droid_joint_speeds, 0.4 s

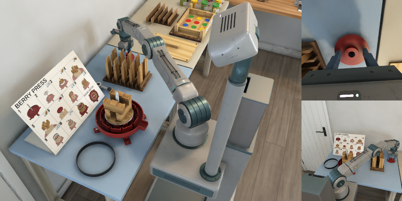R joints 40 72 4 34 -4 74 -37, 622 -449 22, 0 0 -100, 0 -100 0, 59. Torso joints 457. Base. Camera -96 795 1146, 28 -62 -73, -91 -40 0

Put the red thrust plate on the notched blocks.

[0.00, 0.00, 0.00, 0.01, 0.00, -0.01, 0.00, 0.99, 0.000, 0.000, 0.000, 0.000]
